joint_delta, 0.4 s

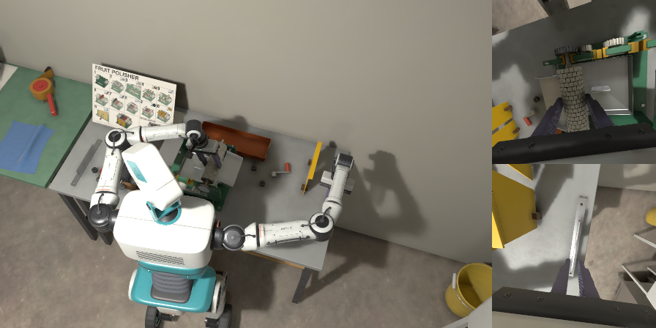R joints 114 78 -117 69 -84 103 2, 353 -602 94, -25 5 -97, -20 -98 1, 19. L joints 96 9 -85 86 -82 83 -111, 444 -77 146, 2 -24 -97, 16 96 -23, 57. Torso joints 351. Base. Camera -559 -346 1832, 52 6 -85, 15 -99 2

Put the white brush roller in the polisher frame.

R500500500501500500500500 L493500498499503500499490 B500500500
